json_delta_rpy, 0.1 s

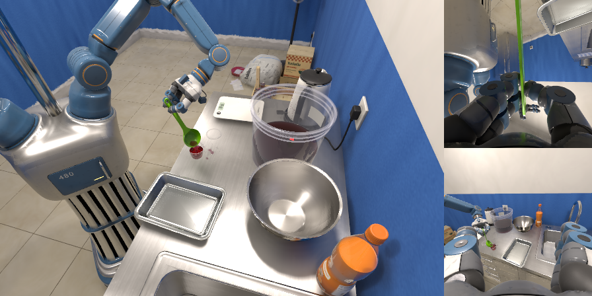R 386 -55 477, 40 92 -7, 91 -40 -12, 115, tips 0 -72 116, 15 70 117, -15 70 117. L 278 361 240, 9 -88 -47, 99 11 0, 0, tips 0 18 113, 15 -2 117, -16 -1 115. Camera 926 195 701, -62 33 -72, 49 87 -2

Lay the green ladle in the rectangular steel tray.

{"left": {"position": {"x": 10.7, "y": 1.8, "z": 1.2}, "rotation": {"roll": -0.6, "pitch": 3.2, "yaw": -0.1}}}
